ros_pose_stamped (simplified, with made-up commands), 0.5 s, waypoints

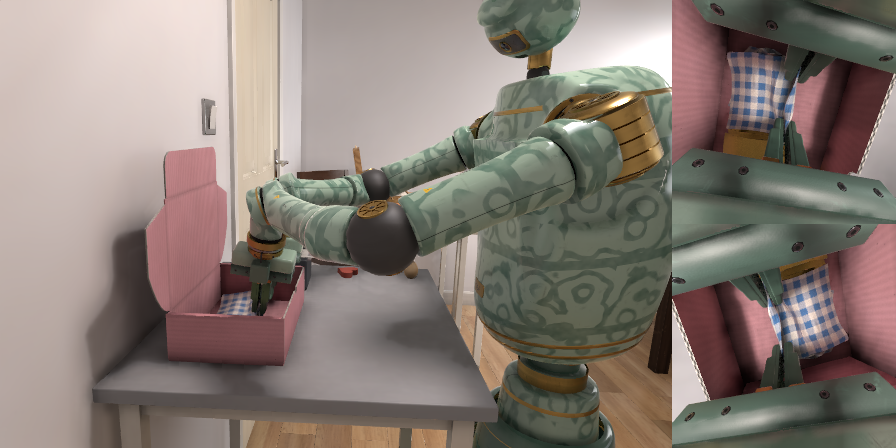R 575 -49 36, 15 22 -96, 99 0 15, 4. L 574 24 36, 14 -22 -97, -99 0 -14, 5. Base. Camera 397 861 369, 4 -98 -20, -100 -5 2
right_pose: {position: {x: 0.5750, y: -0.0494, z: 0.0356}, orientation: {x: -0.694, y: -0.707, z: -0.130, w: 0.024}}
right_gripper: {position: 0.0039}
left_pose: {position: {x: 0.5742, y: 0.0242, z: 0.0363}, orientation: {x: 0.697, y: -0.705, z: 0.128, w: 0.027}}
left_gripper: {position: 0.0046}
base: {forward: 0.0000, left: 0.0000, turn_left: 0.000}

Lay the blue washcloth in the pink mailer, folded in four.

right_pose: {position: {x: 0.5568, y: -0.0519, z: 0.0315}, orientation: {x: -0.702, y: -0.703, z: -0.055, w: 0.099}}
right_gripper: {position: 0.0496}
left_pose: {position: {x: 0.5552, y: 0.0240, z: 0.0338}, orientation: {x: 0.709, y: -0.697, z: 0.052, w: 0.100}}
left_gripper: {position: 0.0500}
base: {forward: 0.0001, left: -0.0001, turn_left: 0.000}
